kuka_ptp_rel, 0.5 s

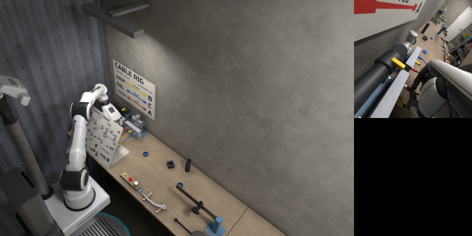R joints -43 47 70 -55 103 108, 576 349 44, 1 10 -99, 0 -99 -10, 0, tips 24 54 155, 26 79 157, 9 62 95, -14 57 85, -30 57 77. Torso joints 528. Base. Camera -222 -851 1439, 58 46 -68, 67 -74 8

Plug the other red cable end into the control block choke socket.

PTP_REL {A1 0.88, A2 2.44, A3 -4.25, A4 -1.15, A5 1.86, A6 -2.32}
SET_thumb({thumb_x 1.1, thumb_y 10.5, thumb_z -5.7})
SET_index({index_x 1.6, index_y -10.0, index_z -6.5})
SET_middle({middle_x 0.1, middle_y 2.2, middle_z -4.4})
SET_ring({ring_x -0.4, ring_y 2.3, ring_z -4.2})
SET_little({little_x -0.4, little_y 1.0, little_z -3.0})
